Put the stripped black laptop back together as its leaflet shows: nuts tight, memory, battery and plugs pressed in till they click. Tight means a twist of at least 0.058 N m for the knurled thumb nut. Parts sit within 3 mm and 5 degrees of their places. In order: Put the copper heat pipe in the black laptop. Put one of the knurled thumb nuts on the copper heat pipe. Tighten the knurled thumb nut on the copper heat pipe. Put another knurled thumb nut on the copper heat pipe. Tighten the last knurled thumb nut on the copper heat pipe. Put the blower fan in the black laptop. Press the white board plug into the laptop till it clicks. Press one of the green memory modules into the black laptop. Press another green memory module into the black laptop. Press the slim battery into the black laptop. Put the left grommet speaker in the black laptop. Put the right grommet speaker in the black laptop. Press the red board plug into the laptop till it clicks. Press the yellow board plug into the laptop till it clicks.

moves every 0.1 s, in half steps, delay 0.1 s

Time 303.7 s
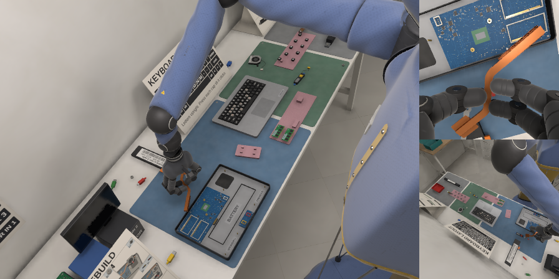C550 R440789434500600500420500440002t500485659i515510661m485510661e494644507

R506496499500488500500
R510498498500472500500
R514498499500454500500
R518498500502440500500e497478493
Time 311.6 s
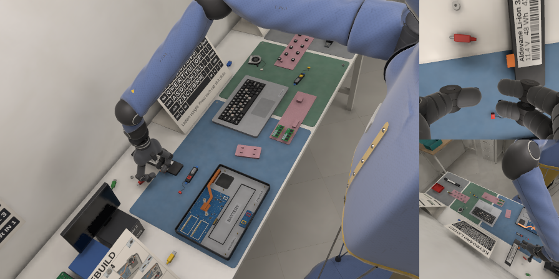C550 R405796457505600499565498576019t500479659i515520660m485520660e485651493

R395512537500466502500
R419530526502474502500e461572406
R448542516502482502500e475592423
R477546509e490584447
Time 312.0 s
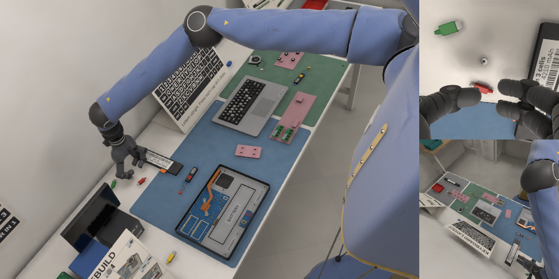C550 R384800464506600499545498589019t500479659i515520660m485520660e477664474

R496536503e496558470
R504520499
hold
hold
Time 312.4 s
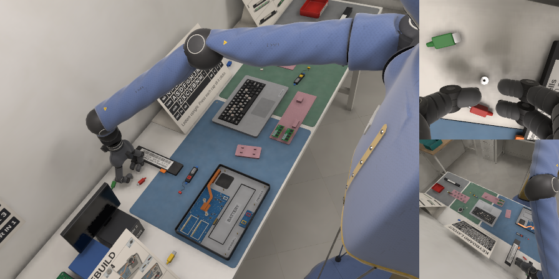C550 R382807465506600499543498590019t500479659i515520660m485520660e477670472

hold
hold
R498512492500498500500
R496522489
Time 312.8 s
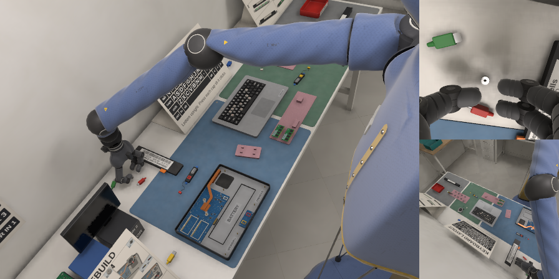C550 R382807465506600499543498590019t500479659i515520660m485520660e476671471

R498522490
R500514498
R504508499
hold
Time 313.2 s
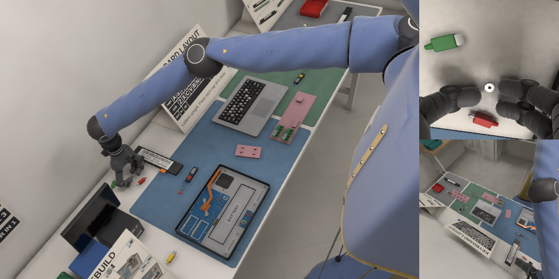C550 R381813463506600499543498591019t500479659i515520660m485520660e476675467

hold
hold
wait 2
Rt500506500i500495500m500495500
hold
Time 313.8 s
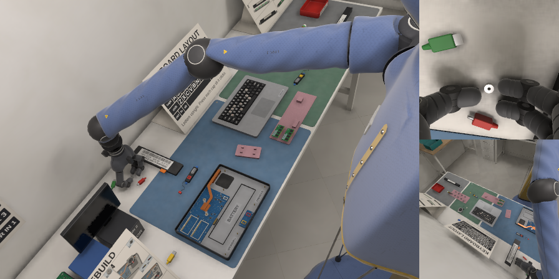C550 R381813464506600499542498591019t500479659i515520660m485520660e476675467

Ri500495500m500495500
Rt500504500i500495500m500495500
Rt500503500i500495500m500495500
Rt500503500i500495500m500495500
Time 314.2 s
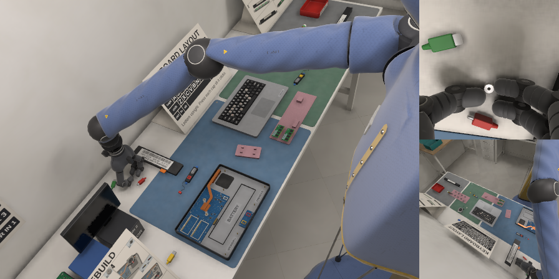C550 R381813464506600499542498591007t500485659i515514660m485514660e476675467

Rt500499499i500499500m500495500
Rt500500499i500499499m500500499
Rt500502498i500498498m500500499
Rt500504498i500497498m500500499
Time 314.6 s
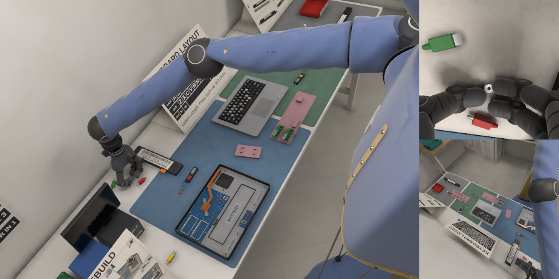C550 R381813464506600499543498590003t500485659i515512660m485509659e476675467

R504494497
R504488497
R502482498
R502478498
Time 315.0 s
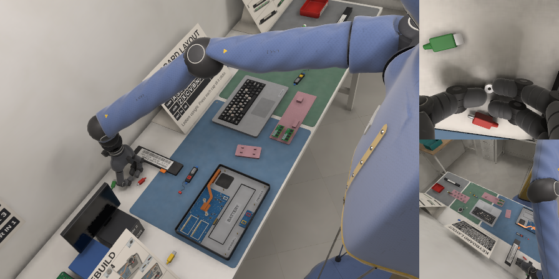C550 R381812463506600499542498591003t500486659i515513660m485509659e476675468

R504480497
hold
hold
hold
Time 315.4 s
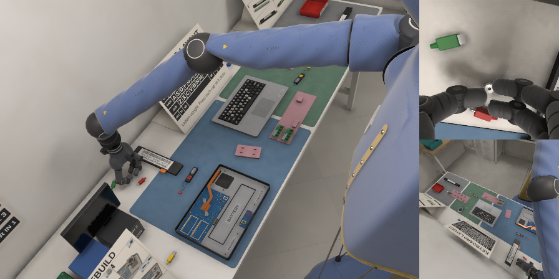C550 R381809463506600499542498591003t500486659i515513660m485509659e476672469

R504480499
R506460497
R520444488500494500500
R542442474500484500500
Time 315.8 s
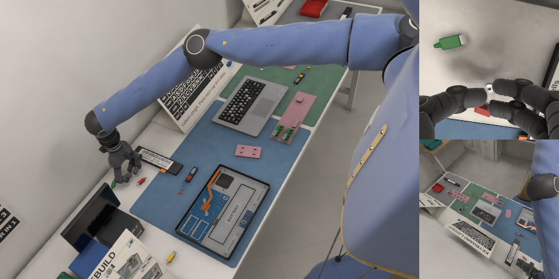C550 R381805463505600499543498590003t500486659i515513660m485509659e476668472

R569456456500470500500e525462566
R592476439500458498500e529476564
R603490431500454498500
R604492427500454498500
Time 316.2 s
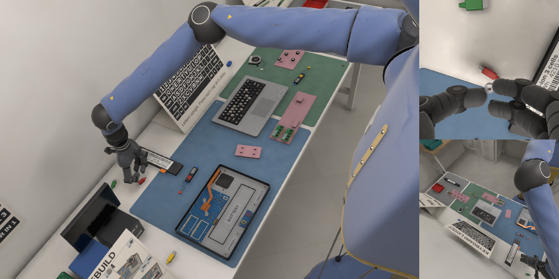C550 R395796455505600501522498597003t500486659i515513660m485509659e482657487

R606498426500452498500
R604498429500452498500
R607500430499454496500
R607500432499454496500
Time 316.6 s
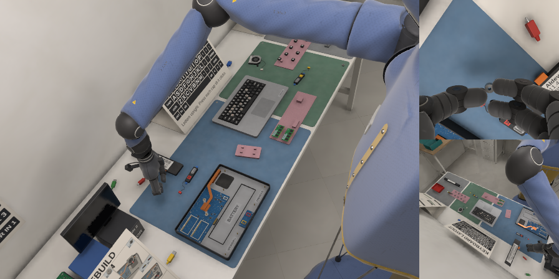C550 R421795438504600503482497598003t500486659i515513660m485509659e487648496

R607500430500452498500
R606500428500452498500
R603500431500454498500
R596506437500458498500
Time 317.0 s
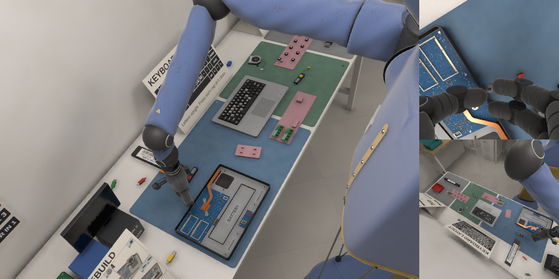C550 R444795424502600505448497585003t500486659i515513660m485509659e486645495

R572524451499468496500e488514480
R547540468499480496500e488526482
R521540484500490498500
R507532495
